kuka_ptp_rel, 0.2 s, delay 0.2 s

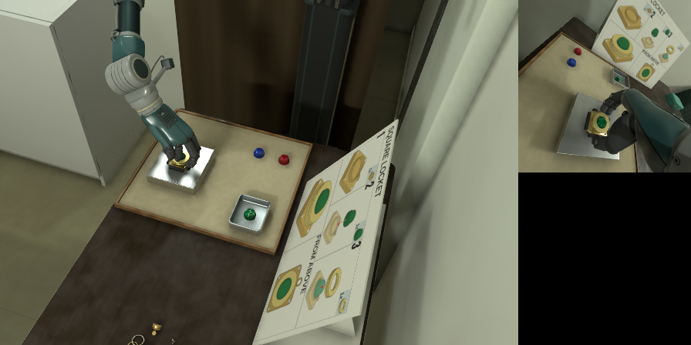R joints 55 40 -80 71 105 -51 -71, 545 -128 60, 0 -1 -100, 11 99 -1, 50, tips 15 14 124, 24 79 125, 6 79 125, -10 40 66, -22 39 59. Torso joints 774. Base. Camera 1157 338 901, -59 -25 -77, -44 90 4

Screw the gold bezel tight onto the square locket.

PTP_REL {A1 2.80, A2 -8.18, A3 -1.35, A4 -12.38, A5 -1.91, A6 -13.83, A7 -19.76}
GRIP(50.3)
